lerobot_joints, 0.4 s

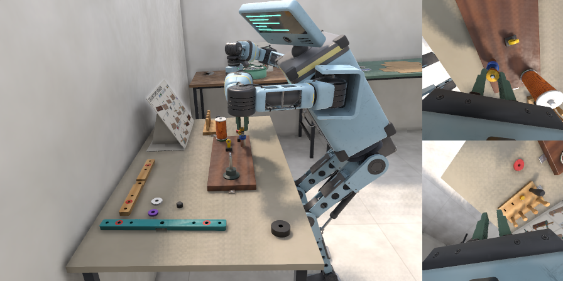R joints 128 71 -78 122 -78 104 -97, 411 -340 211, 0 1 -100, 50 87 1, 20. L joints 124 21 -91 118 92 -89 -24, 387 36 115, 0 0 -100, 85 -52 0, 26. Torso joints 345. Base. Camera 420 1377 617, 8 -92 -38, -100 -5 -7
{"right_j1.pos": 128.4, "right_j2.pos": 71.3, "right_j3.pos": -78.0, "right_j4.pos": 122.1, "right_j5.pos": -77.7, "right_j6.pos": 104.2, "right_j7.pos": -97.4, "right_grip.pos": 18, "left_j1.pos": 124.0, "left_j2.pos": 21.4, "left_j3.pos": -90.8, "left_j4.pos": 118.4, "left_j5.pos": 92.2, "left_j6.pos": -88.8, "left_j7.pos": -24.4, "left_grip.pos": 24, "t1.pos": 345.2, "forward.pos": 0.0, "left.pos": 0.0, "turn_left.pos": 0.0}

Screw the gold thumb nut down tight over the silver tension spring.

{"right_j1.pos": 128.4, "right_j2.pos": 71.3, "right_j3.pos": -78.0, "right_j4.pos": 122.0, "right_j5.pos": -77.7, "right_j6.pos": 104.2, "right_j7.pos": -97.4, "right_grip.pos": 18, "left_j1.pos": 123.8, "left_j2.pos": 21.5, "left_j3.pos": -90.7, "left_j4.pos": 118.4, "left_j5.pos": 92.1, "left_j6.pos": -89.0, "left_j7.pos": -28.0, "left_grip.pos": 0, "t1.pos": 345.4, "forward.pos": 0.0, "left.pos": 0.0, "turn_left.pos": 0.0}
